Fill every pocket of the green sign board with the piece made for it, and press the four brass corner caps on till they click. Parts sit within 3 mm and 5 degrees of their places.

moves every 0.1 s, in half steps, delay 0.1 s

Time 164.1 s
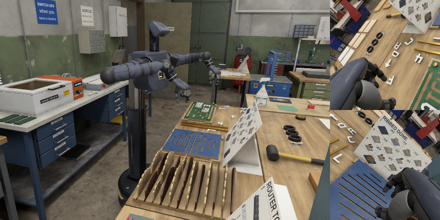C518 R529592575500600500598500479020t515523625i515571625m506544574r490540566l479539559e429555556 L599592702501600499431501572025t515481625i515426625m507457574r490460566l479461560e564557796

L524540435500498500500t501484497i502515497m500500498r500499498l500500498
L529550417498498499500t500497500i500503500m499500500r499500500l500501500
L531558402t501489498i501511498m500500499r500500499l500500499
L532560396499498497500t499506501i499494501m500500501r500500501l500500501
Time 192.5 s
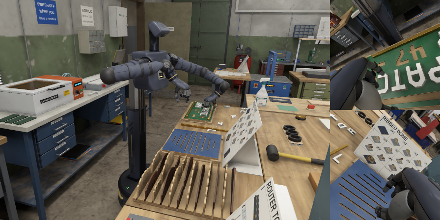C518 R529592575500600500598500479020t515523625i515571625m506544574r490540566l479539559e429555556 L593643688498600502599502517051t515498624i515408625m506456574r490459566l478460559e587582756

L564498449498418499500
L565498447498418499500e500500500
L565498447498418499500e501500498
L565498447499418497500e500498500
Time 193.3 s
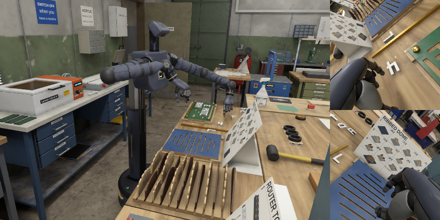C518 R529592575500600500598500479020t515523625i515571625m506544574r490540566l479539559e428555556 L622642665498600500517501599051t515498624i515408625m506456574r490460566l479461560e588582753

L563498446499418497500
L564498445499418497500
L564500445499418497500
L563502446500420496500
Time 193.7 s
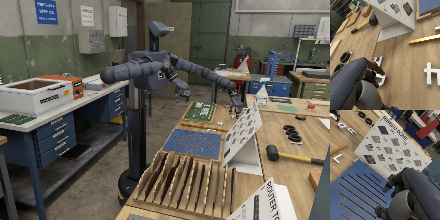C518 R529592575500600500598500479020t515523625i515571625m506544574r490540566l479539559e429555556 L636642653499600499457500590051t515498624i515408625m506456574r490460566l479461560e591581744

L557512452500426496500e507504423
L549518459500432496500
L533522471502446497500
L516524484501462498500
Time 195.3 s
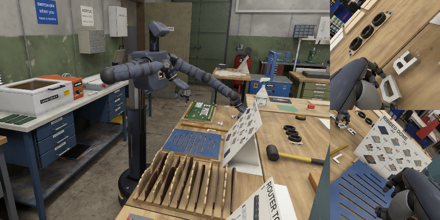C518 R529592575500600500598500479020t515523625i515571625m506544574r490540566l479539559e429555556 L649655643501600500410501544038t515489624i515417625m506456574r490460566l479461560e589588723

Lt500497500i501500500
Li500503500l500500499
Lt501493499i501508499m500500497r500500497l500500498
Li501509499l501500497
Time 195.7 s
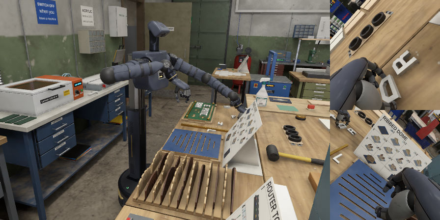C518 R529592575500600500598500479020t515523625i515571625m506544574r490540566l479539559e429555556 L649655643502600500410501544034t515487624i515420625m506456573r490460565l479461559e589588723

Lt501491499i501510499m500500497r500500497
L500498500m500500497r500500497l501499497
L500488500m500500497r500500497
L499474502500502500500m500500497r500500497l500500498
L496456507500514500500m500500497r500500497l500500498
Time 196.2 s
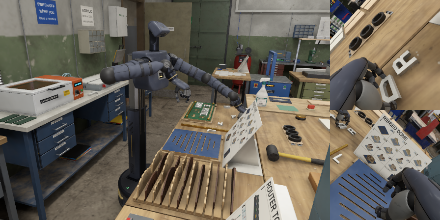C518 R529592575500600500598500479020t515523625i515571625m506544574r490540566l479539559e429555556 L649654643501600500410501544034t515487624i515421625m506456568r490460561l479460555e589587724

L493442517500530500500
L479444548499550502500m500500497r500499498l500499498e515460587
L466456580499566502500e507460617
L459474599499572502500e491476620
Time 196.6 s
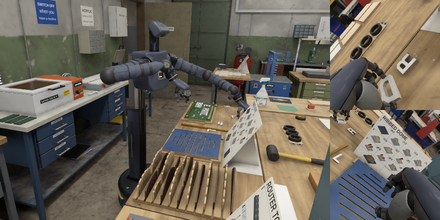C518 R529592574500600500598500479020t515523625i515571625m506544574r490540566l479539559e429555556 L646643650501600500426501568034t515487624i515421625m506456565r490459558l479460553e592580741

L458490601499574502500m500499498r499499499l500499499e480486606
L458498598499572502500
L456500597499572502500
L457500600499574502500r500499499l500499499
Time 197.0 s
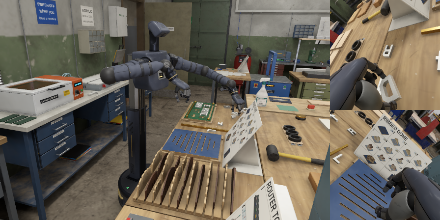C518 R529592575500600500598500479020t515523625i515571625m506544574r490540566l479539559e429555556 L636640671501600499471501596034t515487624i515421625m506455563r490458557l478459552e587578762

L457500602501576503500
L456500604500576504500
L455500603500576504500
L455500603501576503500
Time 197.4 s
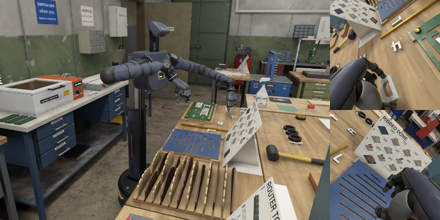C518 R529592575500600500598500479020t515523625i515571625m506544574r490540566l479539559e429555556 L627640693500600499527501596034t515487624i515421625m506455563r490458556l478458551e582577772

L455500603501576503500e488484525
L454502605501576503500
L455500606501576503500
L454502605502576504500
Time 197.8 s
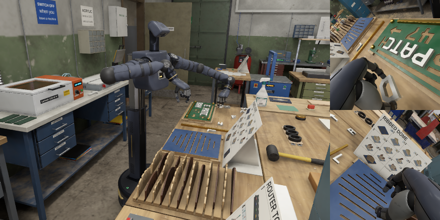C518 R529592575500600500598500479020t515523625i515571625m506544574r490540566l479539559e429555556 L617640716500600498574501567034t515487624i515421625m506455563r490458556l478458551e579574778

L454502605503576502500
L454502605502576501500
L455502603502574501500
L460508593503568502500
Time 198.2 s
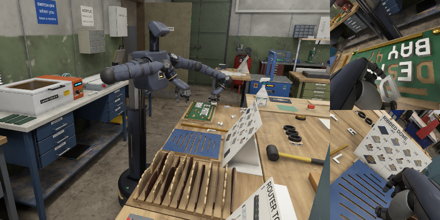C518 R529592575500600500598500479020t515523625i515571625m506544574r490540566l479539559e429555556 L608640735499600499597501523034t515487624i515421625m506455563r490458556l478458551e575572783

L467518578502558504500
L476524553501544503500
L487526530502530501500
L495518513502516501500
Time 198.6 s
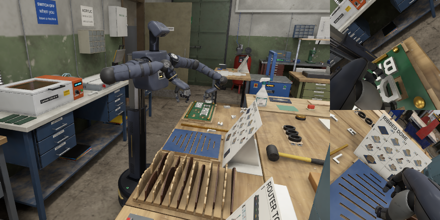C518 R529592575500600500598500479020t515523625i515571625m506544574r490540566l479539559e429555556 L601644752498600500597502478034t515487624i515421625m506455563r490458556l478458551e570569789

L498508503502506501500
hold
hold
L498504499
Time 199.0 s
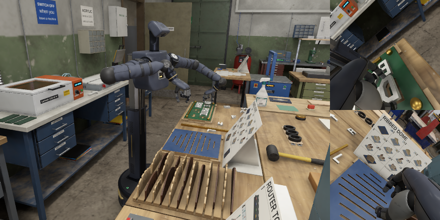C518 R529592575500600500598500479020t515523625i515571625m506544574r490540566l479539559e429555556 L601646753498600501596502473034t515487624i515421625m506455563r490458556l478458551e570569789

L498510499
L498516499498498499500
L500516500
L500512500500500500500
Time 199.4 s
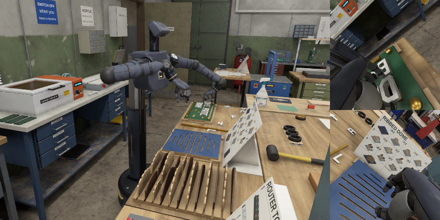C518 R529592575500600500598500479020t515523625i515571625m506544574r490540566l479539559e429555556 L600648753498600500597502474034t515487624i515421625m506455563r490458556l478458551e570570789

L500508500
hold
hold
hold
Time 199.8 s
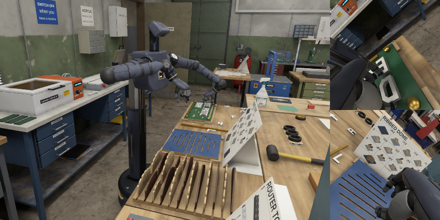C518 R529592575500600500598500479020t515523625i515571625m506544574r490540566l479539559e429555556 L600650753498600501596502474034t515487624i515421625m506455563r490458556l478458551e571571788

L500502500t500495500i500504500
Lt500499500i500500501
Lt500502500i500499500
L500496500t500503500i500498500
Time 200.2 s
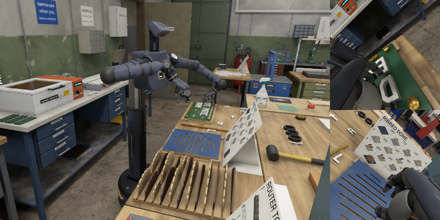C518 R529592575500600500598500479020t515523625i515571625m506544574r490540566l479539559e429555556 L600650753498600501596502474036t515488624i515419626m506455563r490458556l478458551e571571788

L500486500t500504500i500497499
L500474500i500497500
L498466499i500497500m500501505r500502503l500500502
L500466500m500502507r500502506l501502505
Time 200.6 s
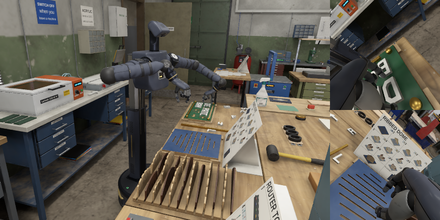C518 R529592575500600500598500479020t515523625i515571625m506544574r490540566l479539559e429555556 L600645753498600500596502474041t515492624i515416625m506455564r490458557l478458551e570569789

L500478500m500502508r500502506l501504505
L500492500m500500506r500500503l501502505
Lm500499504r500500502l500500503
Lr500500502l500500503
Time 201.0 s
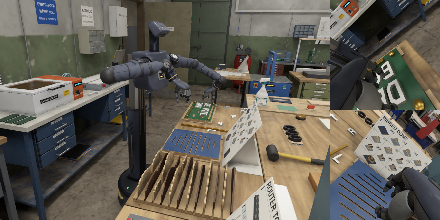C518 R529592575500600500598500479020t515523625i515571625m506544574r490540566l479539559e429555556 L600642753498600501596502474042t515492624i515415625m506457573r490460563l479461558e570568790

L501500498500498500500t500498500i500501500m500500502r500500503
L509500496500484500500t500493500i500506500m499500500r500500502
L518500492500466500500t500499500i500501500m500500501r500500502e505496496
L530500487500448500500t500500501
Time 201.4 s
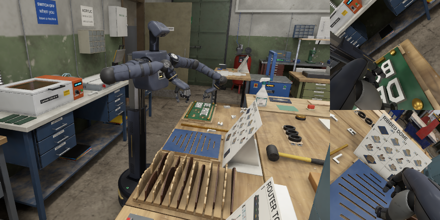C518 R529592575500600500598500479020t515523625i515571625m506544574r490540566l479539559e429555556 L602642753498600500598502482036t515489624i515418625m506456574r490460565l478461559e570569790

L538500485500434500500t500501500i500498500
L542500483500424500500
L546498480500416500500
L547498479498414499500
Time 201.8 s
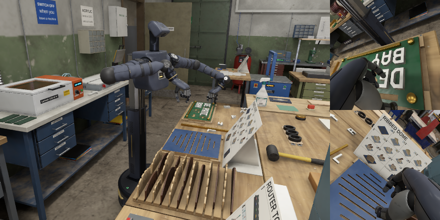C518 R529592575500600500598500479020t515523625i515571625m506544574r490540566l479539559e429555556 L612642748498600500591502541038t515489624i515417625m506456575r490460566l478461559e572570788

L546500480498414499500
L548498481499414497500
L548498481501416498500
L549498480500416500500
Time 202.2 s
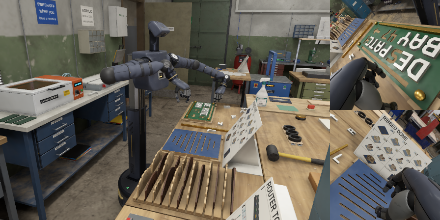C518 R529592575500600500598500479020t515523625i515571625m506544574r490540566l479539559e429555556 L621642745499600499555502584038t515489624i515417625m506456575r490460566l478461559e570569789

L547500479498414499500
L546498480499414497500e480474523
L544498479499414497500
L544498479499416497500
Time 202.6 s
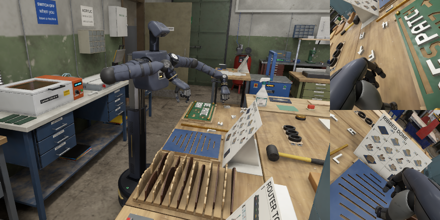C518 R529592575500600500598500479020t515523625i515571625m506544574r490540566l479539559e429555556 L633642739499600498485502599038t515489624i515417625m506456575r490460566l478461559e566565794

L540500482501422498500
L538500483501430498500
L534498485501438498500
L530498485501444498500
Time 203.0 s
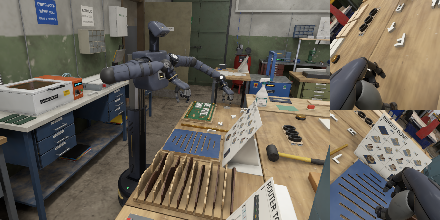C518 R529592575500600500598500479020t515523625i515571625m506544574r490540566l479539559e429555556 L641642736500600499436501577038t515489624i515417625m506456575r490460566l478461559e565564795

L528498484501446498500
L528500484499446497500
L531498483499444497500
L537498484500436500500e521530475
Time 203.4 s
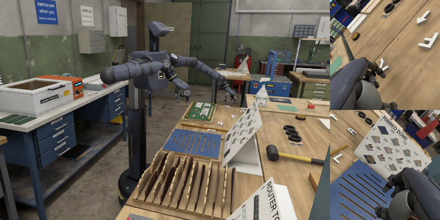C518 R529592575500600500598500479020t515523625i515571625m506544574r490540566l479539559e429555556 L648642733502600499411502545038t515489624i515417625m506456575r490460566l478461559e568566792

L543498481500424500500e529548461
L548502481501414498500e541548445
L549502480501412498500e547548430
L550502478501412498500e553548413
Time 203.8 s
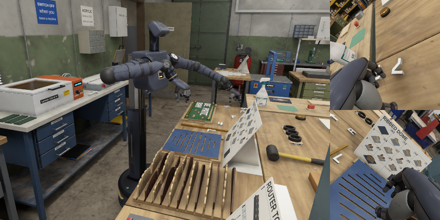C518 R529592575500600500598500479020t515523625i515571625m506544574r490540566l479539559e429555556 L658642729502600499401502487038t515489624i515417625m506456575r490460566l478461559e576575781

L547508479502412501500e555542396
L541512480502418501500e549536390
L535518483502426501500
L523522488502438501500
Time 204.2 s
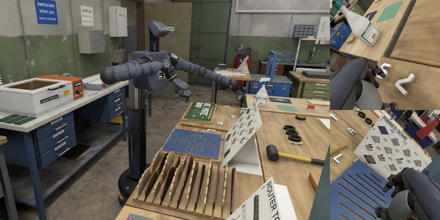C518 R529592575500600500598500479020t515523625i515571625m506544574r490540566l479539559e429555556 L667644725502600501426502433038t515489624i515417625m506456575r490460566l478461559e586583759

L511522493502452501500
L504516498502472501500
L500506500500488500500
hold
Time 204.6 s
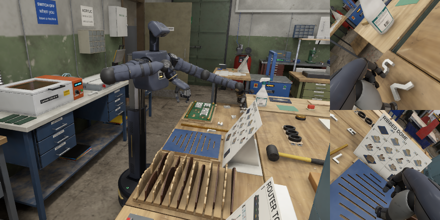C518 R529592575500600500598500479020t515523625i515571625m506544574r490540566l479539559e429555556 L669647724501600502444502417038t515489624i515417625m506456575r490460566l478461559e588585748

hold
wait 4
L500500500
hold
hold
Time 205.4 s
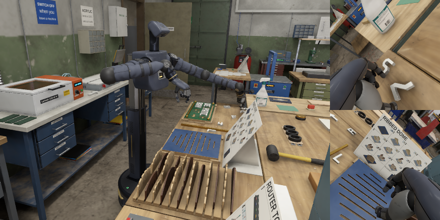C518 R529592575500600500598500479020t515523625i515571625m506544574r490540566l479539559e429555556 L669648724501600501444502417038t515489624i515417625m506456575r490460566l478461559e588586748

L498514499502502501500t500494500i500505500
L498526499
L498530499i500505500
L499524502501500498500t500497500i500505500
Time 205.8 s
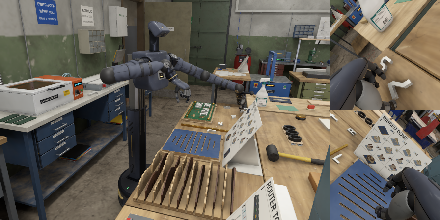C518 R529592575500600500598500479020t515523625i515571625m506544574r490540566l479539559e429555556 L669652724501600502444502417030t515484624i515421625m506456575r490460566l478461559e588587746

L500518500t500497500i500505500
L500514500t500497500i500505500
L500510500t500496500i500505500
Lt500496500i500505500
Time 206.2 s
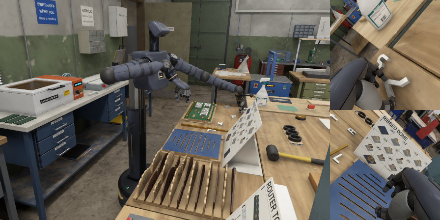C518 R529592575500600500598500479020t515523625i515571625m506544574r490540566l479539559e429555556 L669655723501600503444503417025t515481624i515427625m506456575r490460566l478461559e588589745

Lt500496500i500505500
Lt500499500i500502500
Lt500495499i500506498m500500498r500500498l500500499
Lt500492499i501509498m500500497r500500497l501500497
Li501508498m500500497r500500497
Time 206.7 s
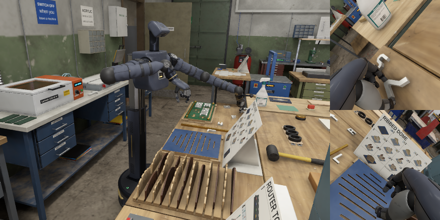C518 R529592575500600500598500479020t515523625i515571625m506544574r490540566l479539559e429555556 L669655724501600503444503417021t515479624i515430625m506456574r490460565l478461559e588589745

L500498500t501491499i501508499m500500497r500500497l501499497
L500488500m500500497r500500497
L500474500500502500500m500500497r500500497l501499498
L494458499500516500500i501509498m500500497r500500497l500500498
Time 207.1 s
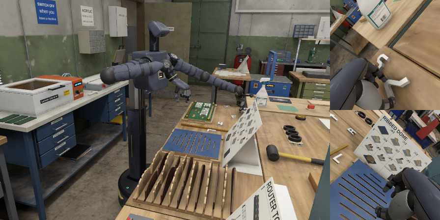C518 R529592575500600500598500479020t515523625i515571625m506544574r490540566l479539559e429555556 L669654724501600503444503418021t515479624i515430626m507456569r490460561l479460555e588588746

L483446497500532500500
L457448494500550500500m500500497r500499497l500500498e479472596
L432458486499564502500e468464611
L412474484499574502500t500491498m500500497l500499498
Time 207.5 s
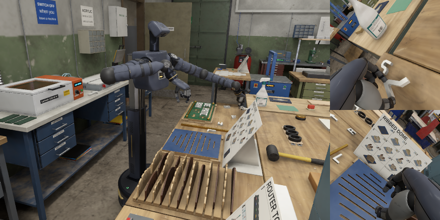C518 R529592575500600500598500479020t515523625i515571625m506544574r490540566l479539559e429555556 L662643722503600503422504437021t515479625i515430625m507456566r490460558l479460553e584582765

L403490481499578502500
L401498480499578502500m500499498r500499499l500499499
L402500478499578502500
L402502478499580502500
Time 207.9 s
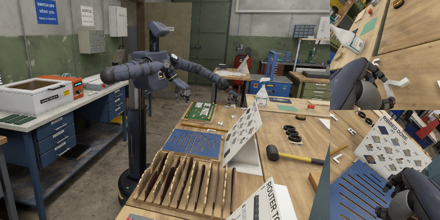C518 R529592575500600500598500479020t515523625i515571625m506544574r490540566l479539559e429555556 L644641719503600501402503482021t515479624i515430625m507456564r490459557l478459551e576577781

L399502479499580502500r499499499
L399500479499578502500
L401500480498578503500
L401502480498580503500
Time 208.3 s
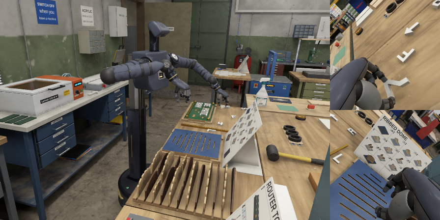C518 R529592575500600500598500479020t515523625i515571625m506544574r490540566l479539559e429555556 L623641714503600500409503540021t515479624i515430625m507455563r490458556l478459551e566568793

L404502479499580502500
L404500479499580502500
L404502479499580502500
L404502479499578502500
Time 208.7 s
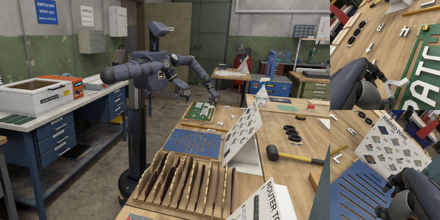C518 R529592575500600500598500479020t515523625i515571625m506544574r490540566l479539559e429555556 L598641709501600499454501589021t515479624i515430625m507455563r490458556l478459551e560560799

L404506479499578502500
L414512481499572502500
L429518482499562502500
L451524488499546502500
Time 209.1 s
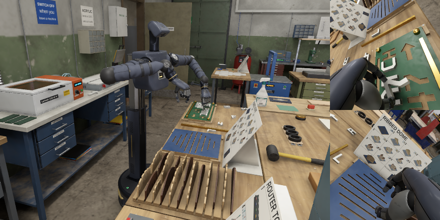C518 R529592575500600500598500479020t515523625i515571625m506544574r490540566l479539559e429555556 L579642705501600499507501600021t515479624i515430625m507455563r490458556l478459551e561563798

L473526494499530502500
L490518497499516502500
hold
hold
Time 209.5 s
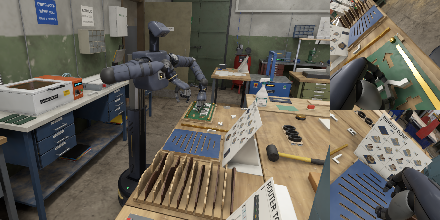C518 R529592575500600500598500479020t515523625i515571625m506544574r490540566l479539559e429555556 L574646704500600498526502596021t515479624i515430625m507455563r490458556l478459551e563566796

hold
hold
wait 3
L500504500501502503500
L501508498501502505500
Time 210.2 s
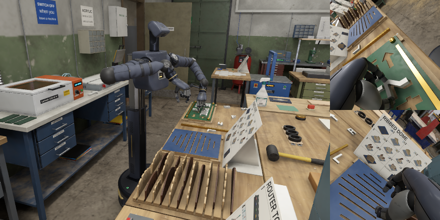C518 R529592575500600500598500479020t515523625i515571625m506544574r490540566l479539559e429555556 L574647704499600498526502596021t515479624i515430625m507455563r490458556l478459551e563566796

L501512498
L500514500
L499512502
L500508500
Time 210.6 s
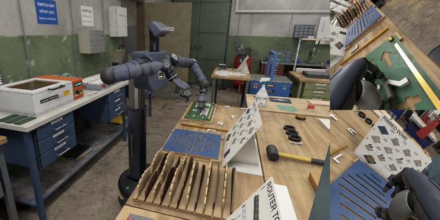C518 R529592575500600500598500479020t515523625i515571625m506544574r490540566l479539559e429555556 L574649703497600498527502596021t515479624i515430625m507455563r490458556l478459551e564568795

L500504500
L500502500
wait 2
L500502500t501496499i501504499
Lt501500500i500501500
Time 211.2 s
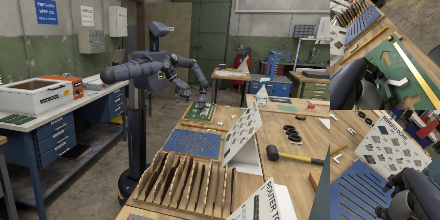C518 R529592575500600500598500479020t515523625i515571625m506544574r490540566l479539559e429555556 L574650703497600499527502596021t515479624i515430625m507455563r490458556l478459551e564568795

Lt500501500i500499500
L499498502t500503500i500497500
L499486502t500504500i500496500
L500474500t500506500i500493500m500501503r500501502l500501502
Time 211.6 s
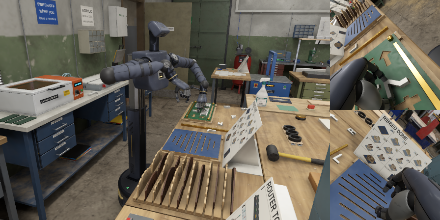C518 R529592575500600500598500479020t515523625i515571625m506544574r490540566l479539559e429555556 L574650703497600499527502596025t515481624i515428625m507455563r490458556l478459551e564568795

L500466500t500503500i500495500m500500506r501503503l501503503
L500466500m500500506r500501506l501501505
L500478500m500500506r500500504l500501503
Lm500501505r500500503l500500502
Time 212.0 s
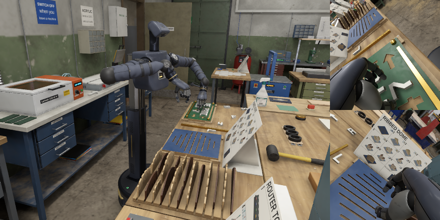C518 R529592575500600500598500479020t515523625i515571625m506544574r490540566l479539559e429555556 L574643704497600499527502596031t515485624i515422625m507456569r490460561l479461555e563565796

Lm500501504r500500502l500500502
Lr500500502
L503500502t500504500i500496500r500500502l501500502
L516498512500498500500t500505500i500495500r500500502
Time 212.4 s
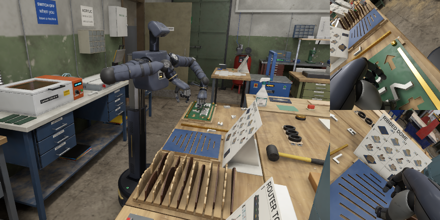C518 R529592575500600500598500479020t515523625i515571625m506544574r490540566l479539559e429555556 L574643704497600498527502596031t515485624i515422625m507457574r490460564l478461558e563565796

L534498524500496500500r500500502l500500502
L554500538500494500500l500500501
L572500551501494498500
L582498559501492498500
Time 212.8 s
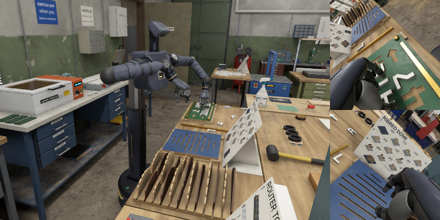C518 R529592575500600500598500479020t515523625i515571625m506544574r490540566l479539559e429555556 L583642710497600499524502597038t515489624i515417625m507457574r490460566l478461559e561562798

L587498562500492500500
L590498564500492500500
L590498564498492499500
L590500564499490497500
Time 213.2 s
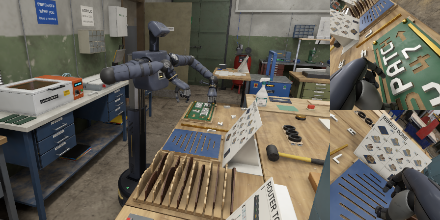C518 R529592575500600500598500479020t515523625i515571625m506544574r490540566l479539559e428555556 L602642723498600498518502598038t515490624i515417625m507457574r490460566l479461559e561562798

L589500563501490498500e519506488
L589498563501492498500e522512482
L591496562501492498500
L588502564503492499500
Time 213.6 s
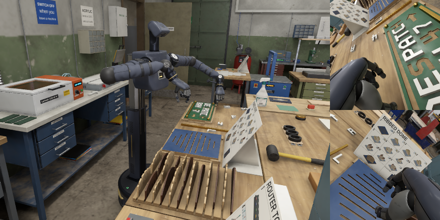C518 R529592575500600500598500479020t515523625i515571625m506544574r490540566l479539559e428555556 L619641735499600497512503599038t515490624i515417625m507457574r490460566l479461559e564563796

L589502563501490498500
L582508559501492498500
L571516550501494498500
L548526532501494498500
